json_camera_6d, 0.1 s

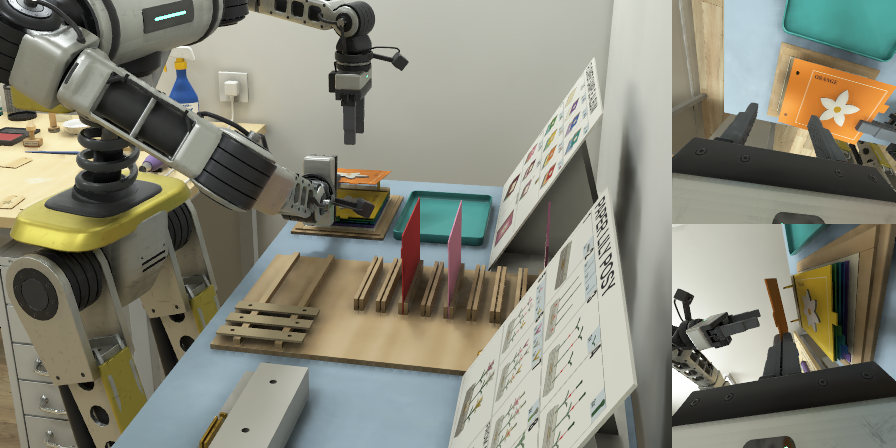R -4 -75 1575, 23 -19 95, -2 98 20, 0. L 34 -172 1693, 1 93 36, -22 35 -91, 70. Base. Camera 585, -1 -93 -36
{"right": {"position": [-0.004, -0.075, 1.575], "rotation": [0.974, 0.067, -0.218, -0.021, 0.979, 0.205], "gripper": 0.000}, "left": {"position": [0.034, -0.172, 1.693], "rotation": [0.976, 0.066, -0.207, -0.217, 0.355, -0.909], "gripper": 0.070}, "base": [0.000, 0.000, 0.000]}

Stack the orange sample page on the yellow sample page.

{"right": {"position": [-0.005, -0.071, 1.577], "rotation": [0.974, 0.064, -0.219, -0.019, 0.979, 0.203], "gripper": 0.000}, "left": {"position": [0.033, -0.171, 1.696], "rotation": [0.973, 0.077, -0.215, -0.229, 0.359, -0.905], "gripper": 0.070}, "base": [0.000, 0.000, 0.000]}
